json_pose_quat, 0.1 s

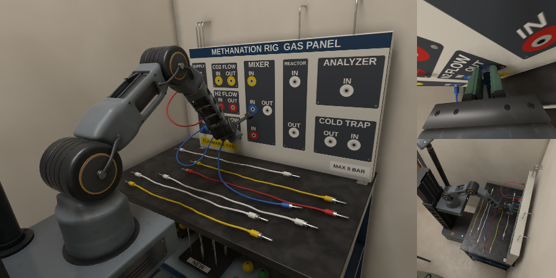R 733 66 116, 87 29 -41, -4 -76 -64, 17. Base. Camera -157 -483 485, 74 57 -35, 58 -81 -10
{"arm": {"position": [0.733, 0.066, 0.116], "rotation": [0.286, -0.817, 0.190, -0.464], "gripper": 0.017}, "base": [0.000, 0.000, 0.000]}

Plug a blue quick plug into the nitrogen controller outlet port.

{"arm": {"position": [0.731, 0.066, 0.117], "rotation": [0.286, -0.816, 0.190, -0.465], "gripper": 0.029}}
